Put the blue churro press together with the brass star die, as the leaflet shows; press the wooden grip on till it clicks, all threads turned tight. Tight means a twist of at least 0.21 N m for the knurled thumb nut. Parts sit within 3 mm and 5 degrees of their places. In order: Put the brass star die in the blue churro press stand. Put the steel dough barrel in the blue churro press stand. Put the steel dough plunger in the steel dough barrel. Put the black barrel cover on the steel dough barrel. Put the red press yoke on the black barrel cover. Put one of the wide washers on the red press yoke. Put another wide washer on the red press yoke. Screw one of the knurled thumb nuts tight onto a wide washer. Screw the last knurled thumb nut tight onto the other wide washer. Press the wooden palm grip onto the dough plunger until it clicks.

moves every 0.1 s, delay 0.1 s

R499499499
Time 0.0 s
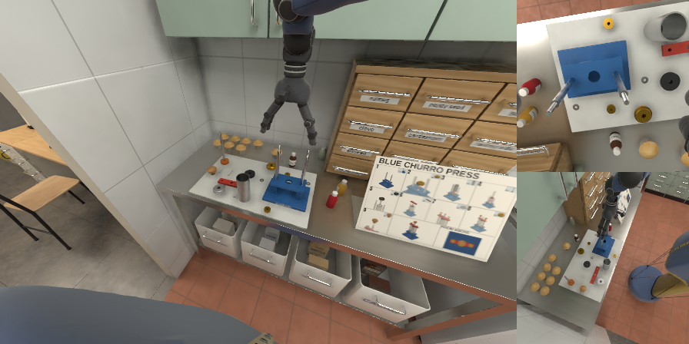C540 R528571384500600500416500555152t500408677i515590678m485590678e596466297 E533540

B500502504
B500506514
B500512527
B499518540
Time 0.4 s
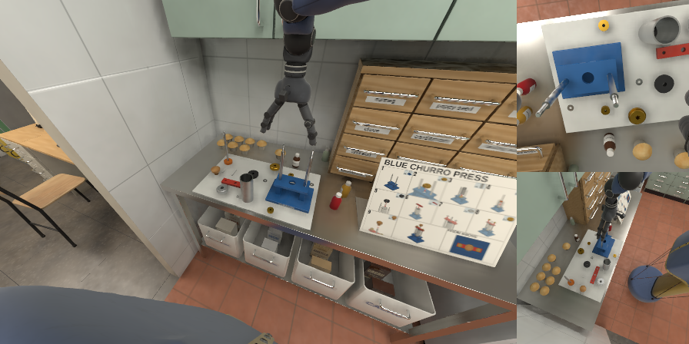C540 R528571384499600500416499555152t500408677i515590678m485590678e595467298 E533540

B499523551
R496499500 B499527561
B498530568
B498532571
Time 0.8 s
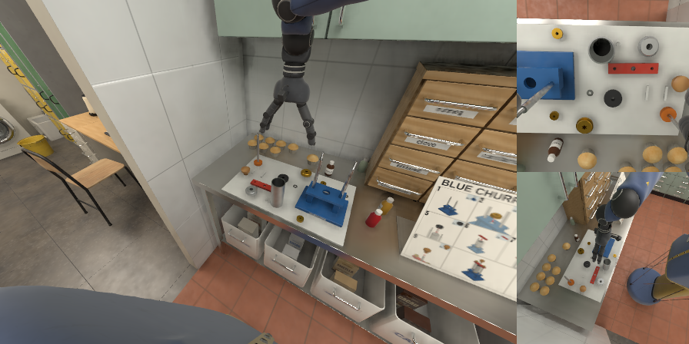C541 R528571384500600500416500555152t500408677i515590678m485590678e595466297 E533540

B498532572
B498532571
B498530567
B498526560
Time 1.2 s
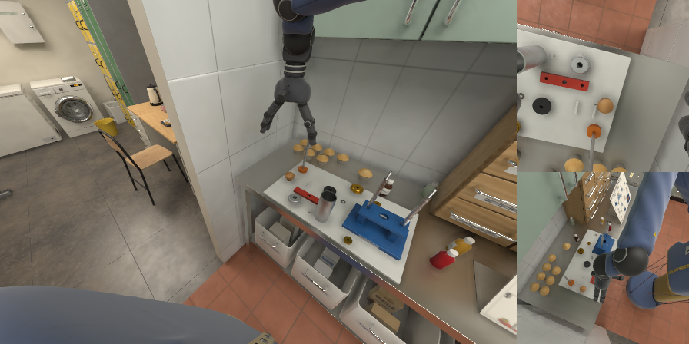C541 R528571383500600500416500555152t500408677i515590678m485590678e596466296 E533540

B499522551
B500518539
B500512526
B500505512
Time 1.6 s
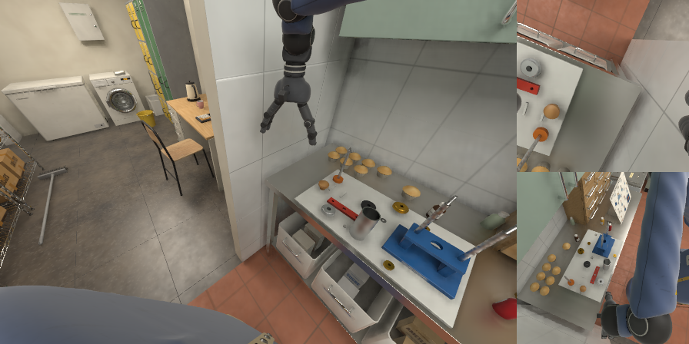C541 R528571383500600500416500555152t500408677i515590678m485590678e597466296 E533540

hold
hold
hold
hold
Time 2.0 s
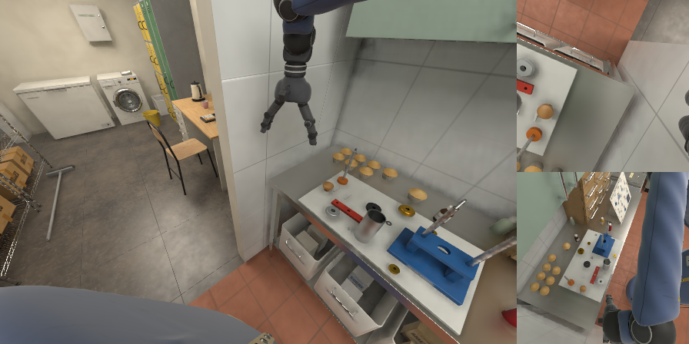C540 R528571384500600500416500555152t500408677i515590678m485590678e596466297 E533540

hold
E495500
E475500
E444500
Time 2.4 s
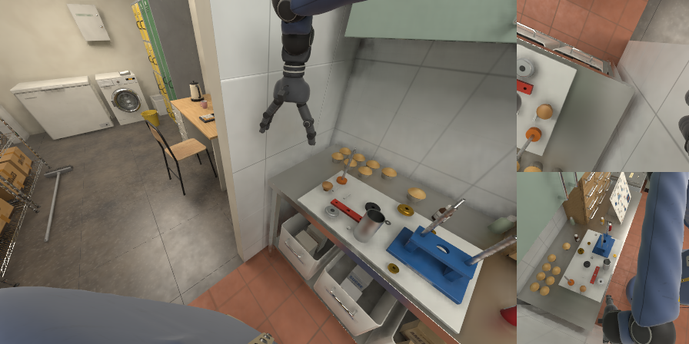C541 R526571384500600500416500554152t500408677i515590678m485590678e595466298 E532540

E411500
E386500
E376500
E382500
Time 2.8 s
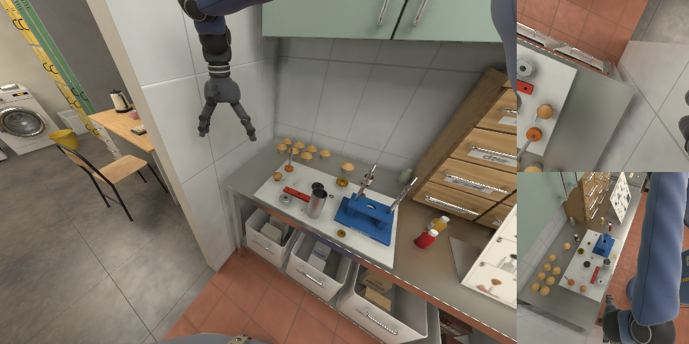C541 R465571381500600500402500518152t500408677i515590678m485590678e561466327 E510540

E404500
E438500
hold
hold
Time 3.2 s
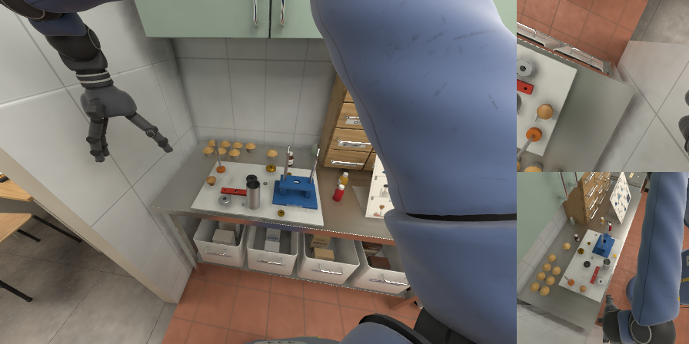C541 R408571354500600500402500479152t500408677i515590678m485590678e517466341 E487540

hold
hold
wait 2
R506498504500498500500t500502500i500498500m500498500
R514499510500496500500t500511500i500489500m500489500
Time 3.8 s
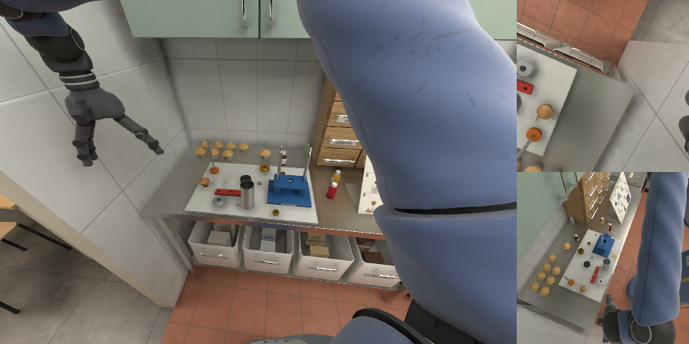C541 R405571351500600500403500476152t500408677i515590678m485590678e514466342 E486540

R524506517500495500500t500512500i500488500m500488500
R532515524500494500500t500511499i500489499m500489499
R537520528500493500500t500508499i500490499m500490499e529507516
R538522528500493500500t500506500i500489500m500489500e530507515
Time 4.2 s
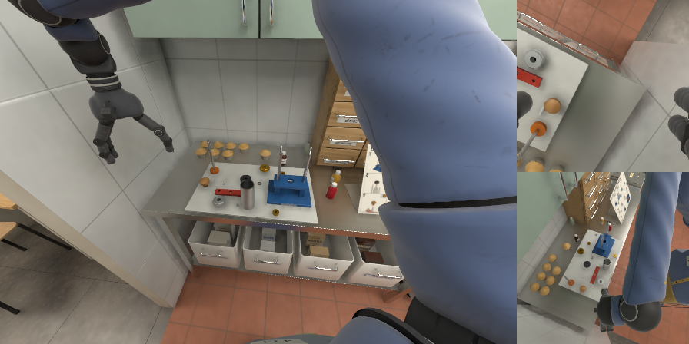C541 R417576361499600500405499467133t500421677i515577678m485577678e527468348 E486540

R537522527500493500500t500506500i500488500m500488500e529509515
R537522527500494499500t500506500i500487500m500487500
R536521528501494499500t500507500i500488500m500488500
R537521528501494500500t500508500i500488500m500488500
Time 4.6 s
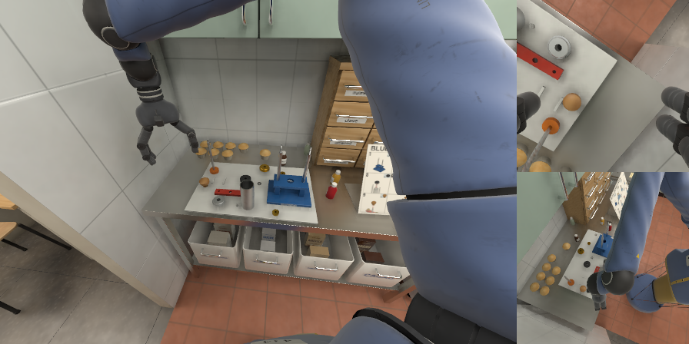C541 R433586374500600499409500458111t500429677i515562678m485562678e540472354 E486540

R538521528500494500500t500508500i500488500m500488500e528510511
R538521528500494500500t500509500i500488500m500488500
R536521527501494500500t500509500i500495500m500495500
R536521528501494499500t500510500i500495500m500495500
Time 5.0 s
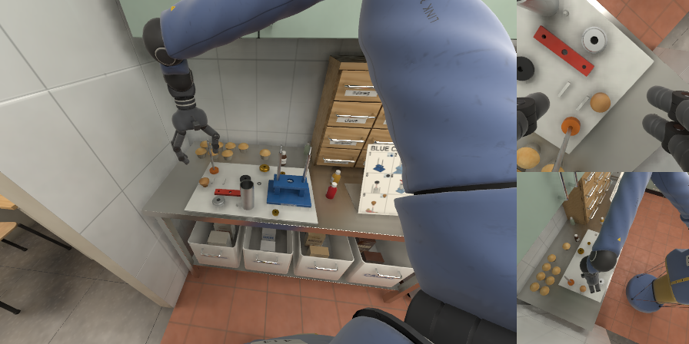C541 R450596387499600499414499449087t500439677i515549678m485549678e554476358 E486540

R537521528501494499500t500510500i500498500m500498500e522511508
R537521528501495500500t500510500e523511507
R537521527500495500500t500502500i500496500m500496500e522512507
R538521528500494500500t500508499i500491499m500491499e522515508
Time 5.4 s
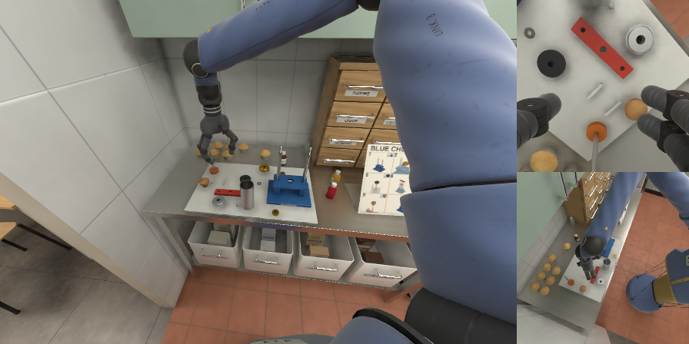C541 R465605398500600500418500443075t500449677i515546678m485546678e562480361 E486540

R537521528501494500500t500503500i500498500m500498500e527527514
R537521528501494499500t500502500i500502500m500502500e527529514
R538522528501494499500e526530513
R536521528501494500500e526530511
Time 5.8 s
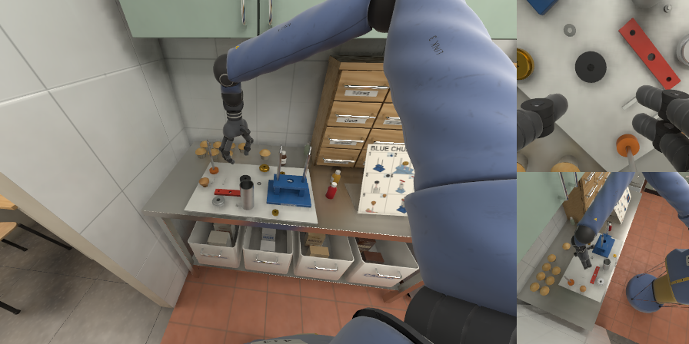C541 R484616413500600500425500434067t500454677i515543678m485543678e576492366 E486540

R537521528501494500500
R537521527500493499500e521526508
R536521527501493499500e521530509
R535523527501494500500e517525507
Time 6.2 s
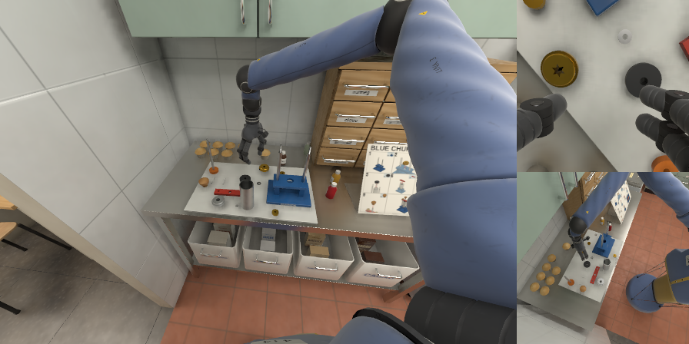C541 R500626426500600499432499427069t500453677i515545678m485545678e587503369 E486540

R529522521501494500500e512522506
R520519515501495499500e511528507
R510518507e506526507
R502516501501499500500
